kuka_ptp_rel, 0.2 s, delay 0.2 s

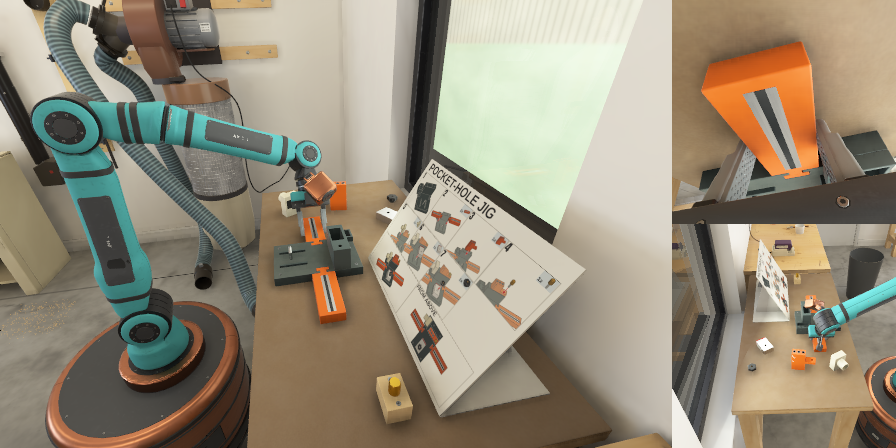R joints -22 -2 113 -31 77 111, 600 96 19, 9 -50 -86, 98 18 1, 55. Camera 684 -712 512, -2 86 -50, 100 0 -4

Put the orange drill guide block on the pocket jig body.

PTP_REL {A1 -0.27, A2 -0.08, A3 -0.33, A4 0.10, A5 0.48, A6 0.01}
GRIP(70.2)
